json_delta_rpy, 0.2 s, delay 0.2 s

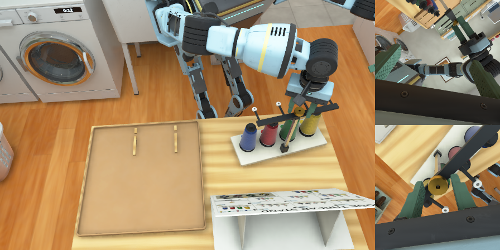R 600 -79 259, 1 -2 -100, -76 -65 1, 42. L 616 183 317, -27 -89 -38, 50 -46 73, 110. Base. Camera 950 -582 1008, -52 21 -83, 46 89 -6

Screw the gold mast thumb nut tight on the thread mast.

{"right": {"position": {"x": 0.6, "y": -0.1, "z": -0.4}, "rotation": {"roll": -0.1, "pitch": 0.6, "yaw": 22.8}}}
